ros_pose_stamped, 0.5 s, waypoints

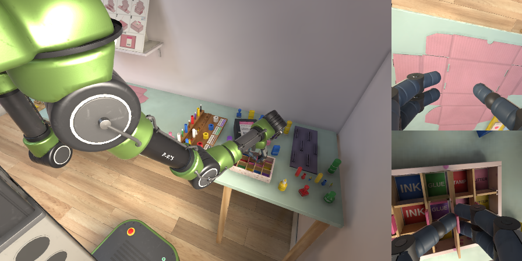R 613 -387 65, 12 -20 -97, 16 -96 22, 0, tips 0 -7 144, 12 6 146, -12 6 145. L 378 428 194, 17 23 -96, -28 94 17, 39, tips 0 29 145, 12 -27 146, -12 -27 146. Base. Camera -44 -506 792, 61 42 -67, 56 -83 -1
right_pose: {position: {x: 0.6130, y: -0.3869, z: 0.0649}, orientation: {x: 0.989, y: 0.086, z: 0.052, w: 0.106}}
right_gripper: {position: 0.0000}
right_thumb: {thumb_x: 0.0000, thumb_y: -0.0074, thumb_z: 0.1437}
right_index: {index_x: 0.0115, index_y: 0.0057, index_z: 0.1457}
right_middle: {middle_x: -0.0115, middle_y: 0.0059, middle_z: 0.1454}
left_pose: {position: {x: 0.3784, y: 0.4284, z: 0.1938}, orientation: {x: -0.133, y: 0.981, z: 0.101, w: 0.101}}
left_gripper: {position: 0.0391}
left_thumb: {thumb_x: 0.0000, thumb_y: 0.0287, thumb_z: 0.1452}
left_index: {index_x: 0.0115, index_y: -0.0274, index_z: 0.1461}
left_middle: {middle_x: -0.0115, middle_y: -0.0274, middle_z: 0.1461}
base: {forward: 0.0000, left: 0.0000, turn_left: 0.000}

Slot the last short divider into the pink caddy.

right_pose: {position: {x: 0.6136, y: -0.3868, z: 0.0602}, orientation: {x: 0.990, y: 0.090, z: 0.025, w: 0.106}}
right_thumb: {thumb_x: 0.0000, thumb_y: 0.0187, thumb_z: 0.1277}
right_index: {index_x: 0.0115, index_y: -0.0202, index_z: 0.1298}
right_middle: {middle_x: -0.0115, middle_y: -0.0178, middle_z: 0.1315}
left_pose: {position: {x: 0.3783, y: 0.4282, z: 0.1939}, orientation: {x: -0.133, y: 0.981, z: 0.101, w: 0.100}}
left_gripper: {position: 0.0392}
left_thumb: {thumb_x: 0.0000, thumb_y: 0.0290, thumb_z: 0.1453}
left_index: {index_x: 0.0115, index_y: -0.0278, index_z: 0.1462}
left_middle: {middle_x: -0.0115, middle_y: -0.0278, middle_z: 0.1462}
